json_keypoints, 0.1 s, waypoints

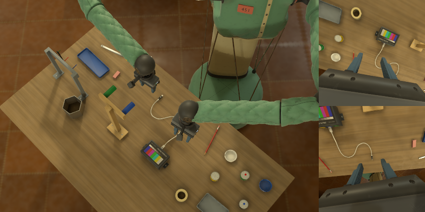R 424 -459 224, 0 0 -100, -53 -85 0, 52. L 659 -285 240, 16 -11 -98, -50 -87 1, 53. Camera 1173 -274 1787, -39 -7 -92, -8 100 -4
{"right": {"points": [424.6, -458.5, 343.9, 443.6, -428.5, 223.8, 405.2, -489.4, 224.0]}, "left": {"points": [639.8, -272.1, 357.6, 641.1, -316.9, 240.4, 677.5, -253.8, 239.4]}}

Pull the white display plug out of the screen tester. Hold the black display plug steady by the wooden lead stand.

{"right": {"points": [400.5, -433.9, 287.5, 420.0, -408.6, 167.7, 382.2, -459.0, 167.4]}, "left": {"points": [628.6, -312.0, 295.0, 632.9, -355.1, 178.6, 669.1, -302.5, 178.0]}}
